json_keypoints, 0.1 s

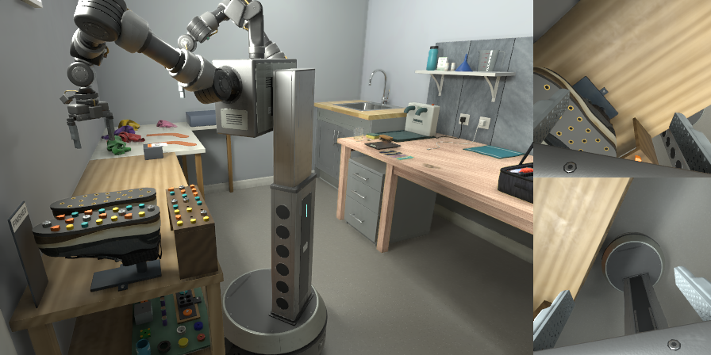R 387 11 430, 0 0 -100, 0 -100 0, 110. L 366 517 327, 0 0 -100, 0 -100 0, 110. Base. Camera -634 1144 569, 46 -82 -34, -87 -49 -1
{"right": {"points": [387.5, 11.2, 549.9, 387.3, 76.1, 429.9, 387.4, -53.9, 430.0]}, "left": {"points": [366.0, 517.5, 446.9, 365.8, 452.4, 327.0, 365.9, 582.4, 326.9]}, "base": [0.0, 0.0, 0.000]}

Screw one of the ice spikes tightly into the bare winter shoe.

{"right": {"points": [386.7, 12.1, 550.8, 386.6, 77.1, 430.8, 386.7, -52.9, 430.8]}, "left": {"points": [363.8, 518.1, 447.7, 363.8, 453.1, 327.7, 363.8, 583.1, 327.7]}, "base": [0.0, 0.0, 0.112]}
